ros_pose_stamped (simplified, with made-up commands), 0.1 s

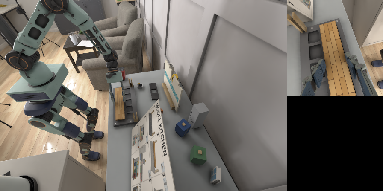R 465 -55 57, 7 -57 -82, -99 -12 0, 55. Base. Camera 641 -626 698, -1 68 -73, 100 -4 -5
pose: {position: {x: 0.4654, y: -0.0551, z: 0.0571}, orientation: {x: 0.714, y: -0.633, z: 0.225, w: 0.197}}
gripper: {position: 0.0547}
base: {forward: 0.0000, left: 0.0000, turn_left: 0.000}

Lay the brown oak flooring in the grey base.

pose: {position: {x: 0.4641, y: -0.0545, z: 0.0526}, orientation: {x: 0.714, y: -0.633, z: 0.224, w: 0.197}}
gripper: {position: 0.0455}
